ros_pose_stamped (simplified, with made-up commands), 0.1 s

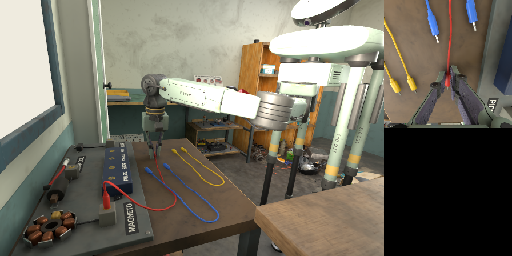R 759 -187 19, -2 -8 -100, 97 -23 0, 10. Base. Camera 1020 451 310, -53 -80 -27, -84 54 5
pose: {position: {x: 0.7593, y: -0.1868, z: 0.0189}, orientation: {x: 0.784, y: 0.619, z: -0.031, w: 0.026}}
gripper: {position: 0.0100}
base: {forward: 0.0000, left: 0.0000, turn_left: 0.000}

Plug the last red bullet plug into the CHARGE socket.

pose: {position: {x: 0.7592, y: -0.1867, z: 0.0199}, orientation: {x: 0.784, y: 0.619, z: -0.031, w: 0.026}}
gripper: {position: 0.0002}
base: {forward: 0.0001, left: 0.0000, turn_left: 0.000}
